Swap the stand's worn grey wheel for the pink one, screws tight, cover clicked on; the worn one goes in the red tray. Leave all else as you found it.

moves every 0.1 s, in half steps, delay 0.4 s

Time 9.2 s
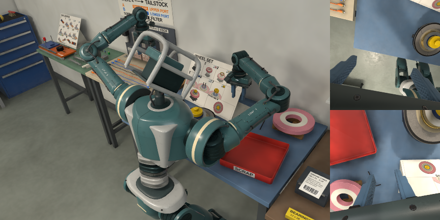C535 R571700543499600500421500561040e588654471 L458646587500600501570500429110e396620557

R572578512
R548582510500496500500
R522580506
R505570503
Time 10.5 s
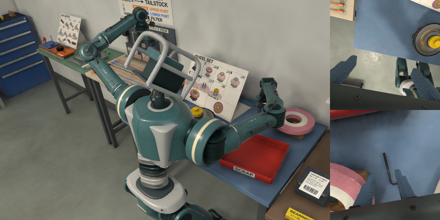C535 R604739547500600499415500553040e587676474 L458646587500600500570500429110e396620557

L482514510499494495500
L477522512498494492500
L475532515494492490500e468542507
L475540518491492488500e467548508
L480548518492492486500e468562516
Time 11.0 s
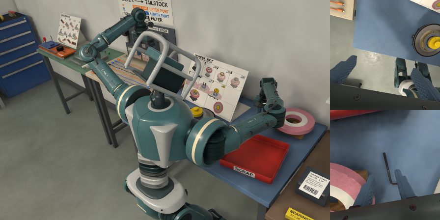C535 R604739547500600499415500553040e588675474 L456648589503600499572498431110e393623557

L485558517490492485500e471576522
L496564514488496486500
L513570510485500486500
L528574503485502486500e504590540
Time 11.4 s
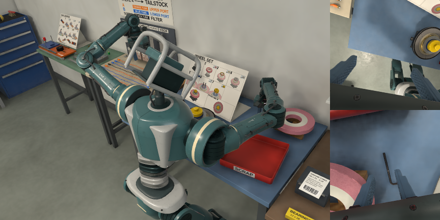C535 R604739547500600500415500553040e587675474 L451655592511599495575488435110e388631559

L547574495485504486500e517592545
L565570485486508489500e532582552
R500500500 L579564472487514495500e550578553
L590554462489518496500e564568557
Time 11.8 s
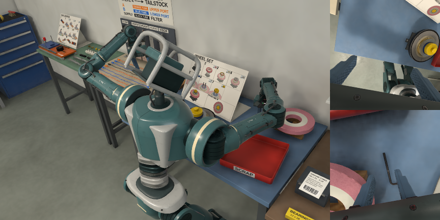C535 R604739547500600500415500553040e587675474 L452670594522596485574473438110e383649565

L597546453492522498500e575550554
L601534443497524501500e583534552
L598524437502526504500e594520549
L589518432509526505500e597502541
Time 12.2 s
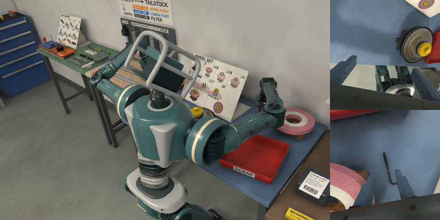C535 R604739547500600500415500553040e587675474 L468685590527592473567462436110e391668576

L579514428513526505500e595488533
L567510430515526506500e594480525
L555510435518524508500e587468519
L545508440521522508500e581462513
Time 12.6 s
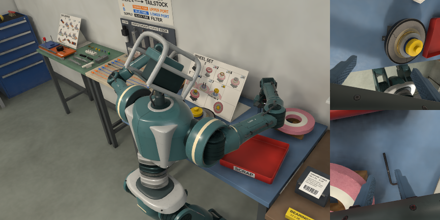C535 R604739547500600499415500553040e588675474 L492692574518593469552464422110e416676590

L535508449522518506500e571462505
L527508458520516505500e563464500
L519506467518514506500e550464497
L513506475516510505500e541466494
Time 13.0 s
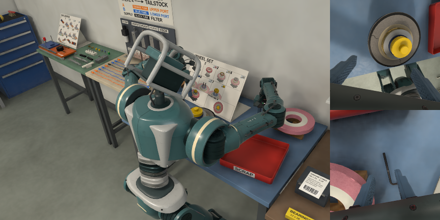C535 R604739547500600499415500553040e587675474 L505694560507598481538479410110e436670594

L508504482514508504500e531474495
L505504487511506502500e521480496
hold
L501500498
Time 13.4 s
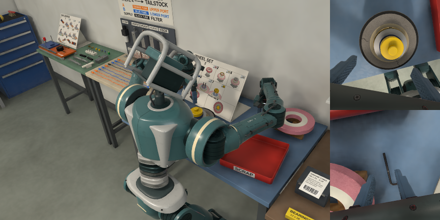C535 R604740547500600499415500553040e587675475 L510696552502600493529493405110e446663594

L500500500500500500500
hold
hold
R486520485500500500480 L514524496499500502460
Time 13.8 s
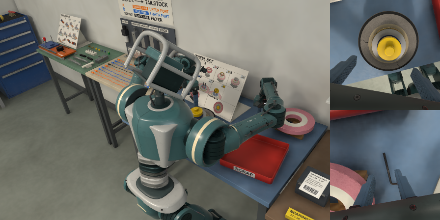C535 R604739547500600499415500553040e587675474 L511696550500600500526500403110e451659593

R472540469 L526546495499500502460
R477544472 L524552495502500501460
R486536485 L513546498501500498460
R492530493 L504542500500500500460
R498522499 L502538501500500500460
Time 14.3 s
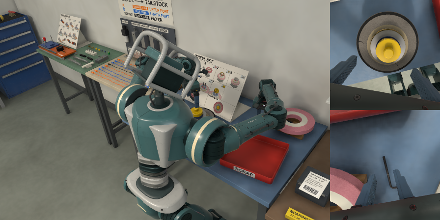C535 R601744544500600499415500553026e589677470 L514702549499600500526500403101e454661593

R500514500 L502522501
L500506500
hold
hold
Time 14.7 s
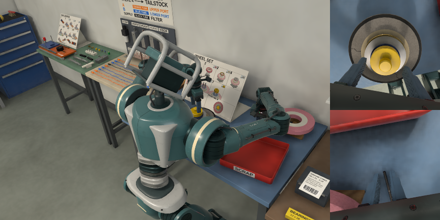C535 R599750542500600500415500553020e590680468 L516710549499600500526500403069e455665593

L500500500
R502502501
R502504501
R500506500
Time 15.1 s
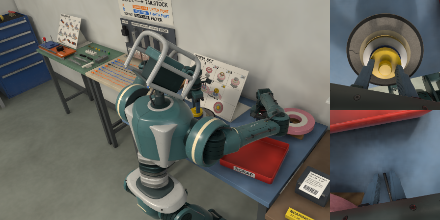C535 R599751542500600500415500553020e590681469 L516712549500600500526500403043e455667593

R500500500
hold
hold
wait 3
R499500497503502499480 L500500500500500500460
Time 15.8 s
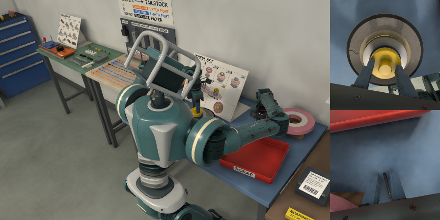C535 R599751542500600500415500553020e590681469 L516712549500600500526500403043e455667593

L500500500500500500460
L500500500500500500460
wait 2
R500496500
R500478500
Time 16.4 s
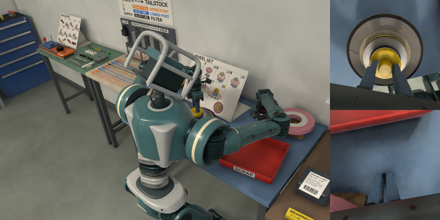C535 R599751541500600501416500554005e590681468 L516712549500600500526500403026e455667593

R500452500
R499428497498496499500
R497418494500486496500 L500498500
R491430483502462489500 L500492500
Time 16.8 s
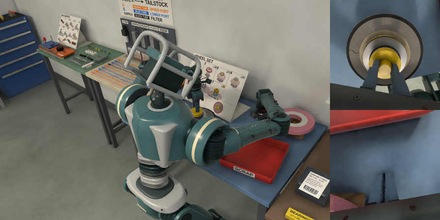C535 R599749541500600501416500554004e591681467 L516712549500600500526500403025e455667593

R488448472501440482500e517462464 L502478501
R488460470502430478500 L511452497
R487468471503428476500 L528444491
R487472471502428478500 L568472480
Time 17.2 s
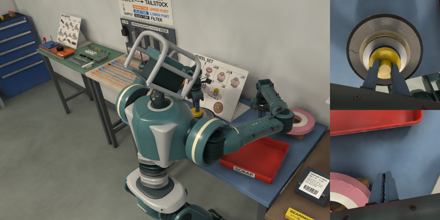C535 R599735540503600502411502546004e592675465 L516712549500600500526500403025e455667593

R487470471503428479500 L604508469
R486470473505428480500e510480443 L619528464
R483468474505428480500e509482438 L616538464
R480466474508428482500e505486436 L602562469
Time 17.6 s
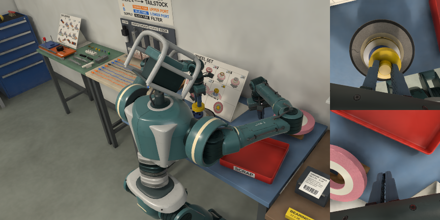C535 R595725533519598510403520487004e596667453 L523703547500600500526500403025e463662590

R479468473512428484500 L581586476
R479470473514428488500 L549610485e533548475
R477468477517426491500 L519622495
R474466478519426495500 L504610500
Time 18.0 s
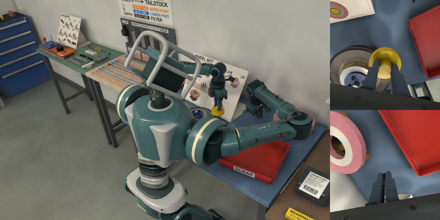C535 R592719528524594525424534445004e598664443 L545710540499600500526500403025e481664583

R471468474520426498500 L500588500
R471468471522426499500 L498556499
R471466471523426500500 L498530499
R471466471523426500500e484506453 L499512502
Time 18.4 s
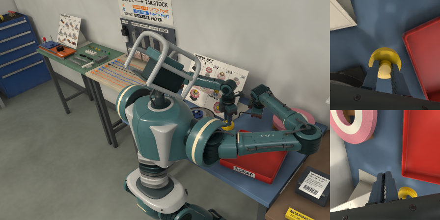C535 R586711522508587549473549417004e597665421 L555736537499600500526500403025e490677576

R472466469522428499500
R475470471520436498500 L500502500
R479476476517446499500
R488486486512468500500
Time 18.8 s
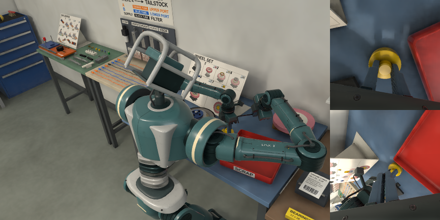C535 R580703515477577559519563425004e594668408 L554744537500600500525500403025e490681575

hold
R500500500
hold
L500502500500500500516
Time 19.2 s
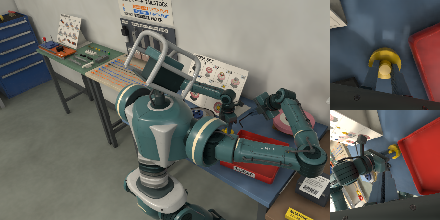C535 R575698510456571556544571445004e593669405 L554744537500600500525500403025e490681575

hold
hold
hold
L500494500
L500468500
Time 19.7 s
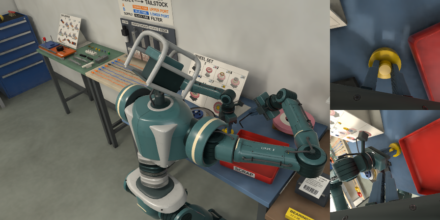C535 R575698510455570556545571446004e593669405 L554744537499600500525500403031e490681575

L500438500
L500420500
L498414499498498499500e499454506
L486406501490492494500e475458522
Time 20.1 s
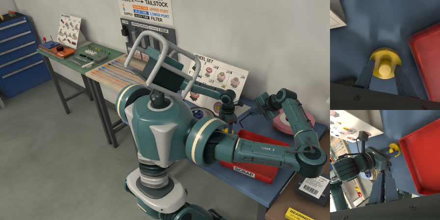C535 R575698510455570556545571446004e593669405 L554744537499600500525500403041e490681575

R495500504 L470400503478484487500e449468539
R472500528498498499500 L452404506465474481500
R445500554498494499500e521494559 L441408509454468475500
R432500569500494500500e521492575 L437410512451466473500
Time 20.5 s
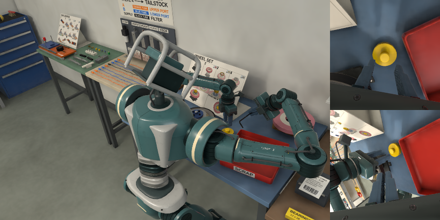C535 R575698510455570556545571446004e593669405 L554725537501600499527498404041e487671578

R428500571500494500500e518490583 L436410511449464472500
R428500571500494500500e515492588 L439412508449464472500
R428500571500496500500e509490591 L449424504452466474500
R433500567500496500500e503492590 L481472489470478484500
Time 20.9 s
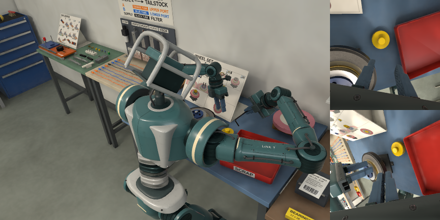C535 R569698516454571554546571447004e595669412 L545706538517596477541472413041e471670588

R442498559500496500500e499494576 L514520473485492494500
R466500533e498492543 L520526477
hold
hold
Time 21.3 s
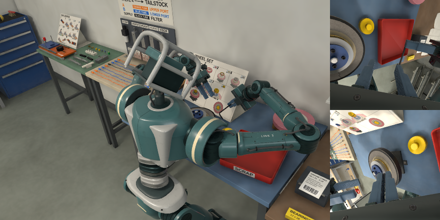C535 R553698532452571552549571448004e598667431 L532687540545576453550434443041e442674594

hold
R502500501
hold
L507506500501500498480
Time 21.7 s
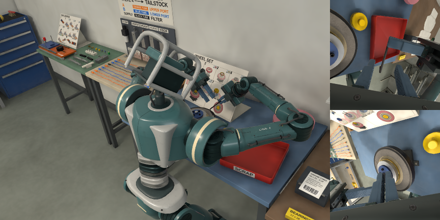C535 R545698540451571551550571449004e598665442 L534690537549571449550430449041e442677594

L518518497504502498500
L525524494504504498500
L525524489
L522524487501502498500
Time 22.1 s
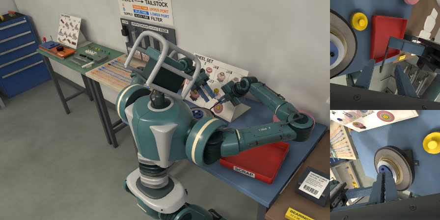C535 R545698540451571551549571449004e598665442 L534690537549571450550429449041e442677594

L518524485
L512518488
hold
hold
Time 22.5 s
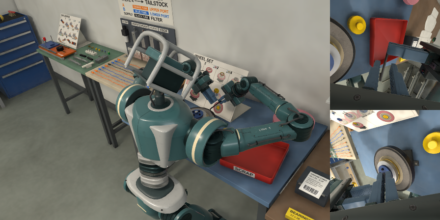C535 R545698540451571551550571449004e598665442 L538695535549571450548430447021e446679593

hold
L500500500500500500480
hold
hold
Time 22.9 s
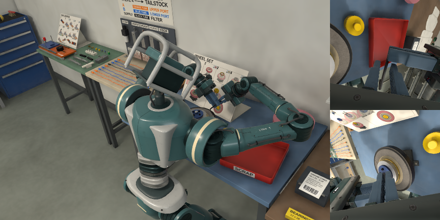C535 R545698540451571551550571449004e598665442 L541699533549571450547430447021e449681593

hold
L500500500
hold
hold
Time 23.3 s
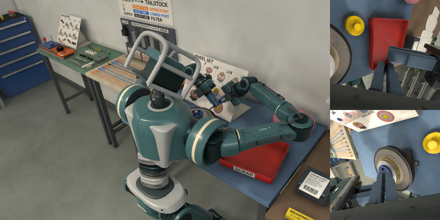C535 R545698540451571551549571449004e598665442 L541698533549571450547430447005e449681593

hold
R500500500500498500516
hold
R500500500500500500500
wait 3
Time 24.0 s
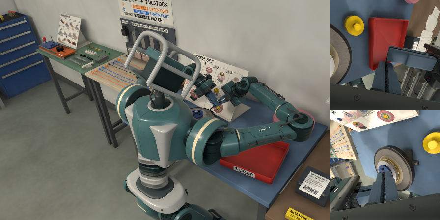C535 R545698540451571551550571450009e598665442 L541698533549571450547430447004e449681593

R509486489
R527462470500502500500
R543458451493516500500
R553478438477538500500
R555498430467556501500e493466433 L493502512510500511500
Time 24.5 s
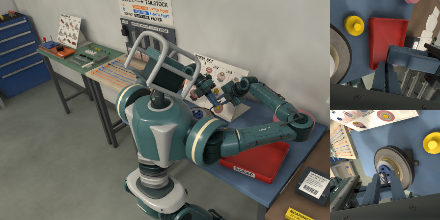C535 R545698540451571550550571450020e598665441 L541698533549571450547430447004e449681593

R553512429462564501500e491468441 L480508534529502526500
R553520429460566502500e490472454 L472510551542502539500
R553522429460568502500e489476463 L465510563550502548500
R552520428461568500500 L462512568553502552500
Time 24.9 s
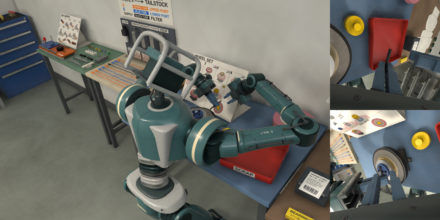C535 R553691530458575551541566438020e598662431 L541698533549571450547430447004e449681593

R548518426459568499500 L462514564550502548500
R546518425458568501500 L472524548539502537500
R548518424460568502500 L486540524519502518500
R544514429462564501500 L496538507506500506500
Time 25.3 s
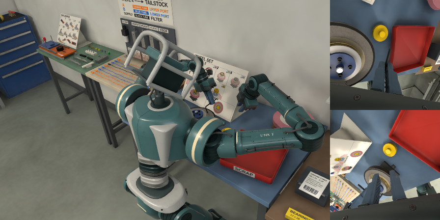C535 R567695513484590540495540409020e595655418 L534701545522595478563469428004e459666592

R538512436465556500500e496490495 L500520500
R526508455474540501500e497488498 L500504500
R512504479488518500500
R502502497496504500500
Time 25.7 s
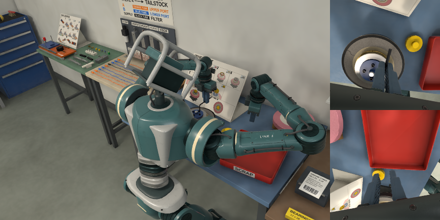C535 R576698498497598519453515413020e594654415 L529706553500600500565500424004e464664590

hold
hold
L500506500
L500512500
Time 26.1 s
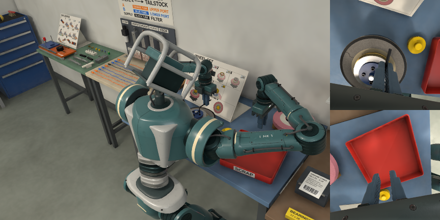C535 R582700488500600501429501430020e594652413 L529709554500600500566500424004e464665590

R500500500 L500514500
L500510500
L496506502500492500500
L495502504500484500500
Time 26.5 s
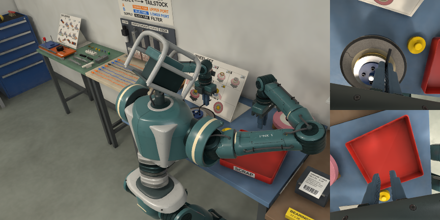C535 R582700488500600500429500430020e594652414 L529709554500600500566500424004e464666590

L494502506500482500500
L494500506500482500500
L491500507500478500500
L490498508500472500500e486492504
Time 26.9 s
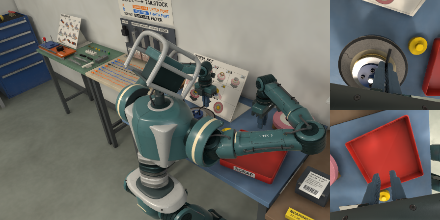C535 R582700488500600500429500430020e594652414 L529711554500600500567500426004e463666591

L489498507502468501500
L486500508501468503500
L490500506499478502500
hold
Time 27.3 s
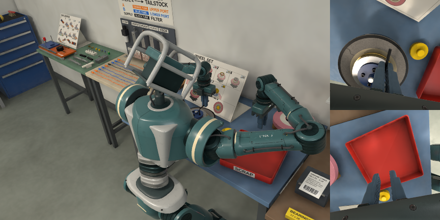C535 R582700488500600500429500430020e594652414 L527711555500600500579500439004e461666591

hold
hold
L491500504501480503500
L484500507501466503500
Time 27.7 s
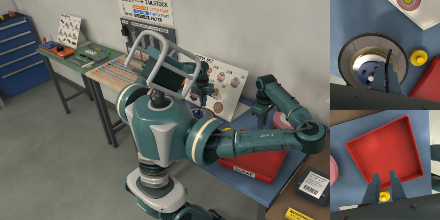C535 R582700488500600500429500430020e594652414 L526711556501600500588500452004e459666592

L483500506499462502500
L484500504499462502500
L484500504499462502500
L483500501500464500500
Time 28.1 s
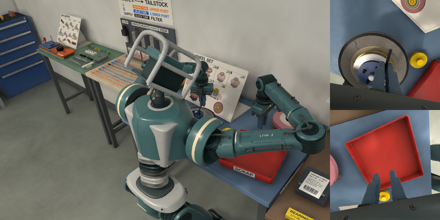C535 R582700488500600500429500430020e594652414 L525711557500600501592500460004e458666592

L484500500502464501500
L487498499502468501500
L491490499500482500500
L498480499498498499500
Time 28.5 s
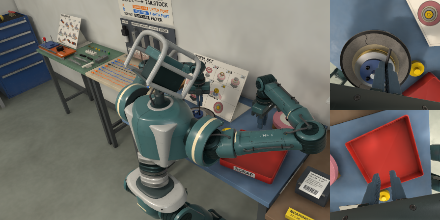C535 R582700488500600500429500430020e594652414 L521711558500600500599500488004e455666593

L503474495497522501500
L507478492499544502500
L508488491500562500500e514490496
L509496489498572499500
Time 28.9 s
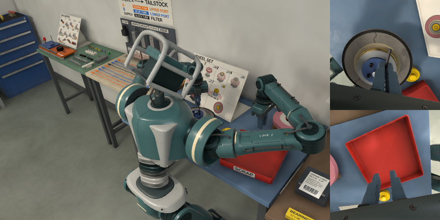C535 R582700488500600500429500430020e594652414 L518709558500600501600500505004e452665593

L508500486498576499500
L508502486498574499500
L506510490500558500500
L503516495500538500500
